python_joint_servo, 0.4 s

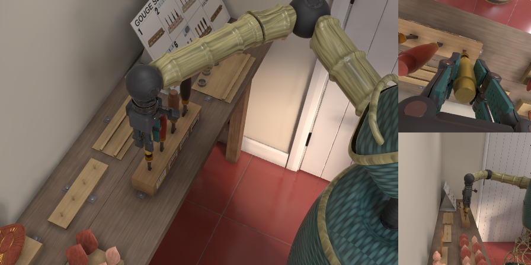R joints 94 21 90 104 94 91 -119, 664 93 209, 0 0 -100, -37 93 0, 24. Torso joints 626. Base. Camera -61 630 1497, 41 -41 -81, -68 -74 3
arm.servo_j([1.643, 0.374, 1.577, 1.817, 1.641, 1.589, -2.079])
arm.gripper.move(0.024)
torso.move(0.626)
base.move(0.000, 0.000, 0.000)

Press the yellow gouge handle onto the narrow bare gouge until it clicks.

arm.servo_j([1.634, 0.374, 1.568, 1.819, 1.630, 1.578, -2.078])
arm.gripper.move(0.000)
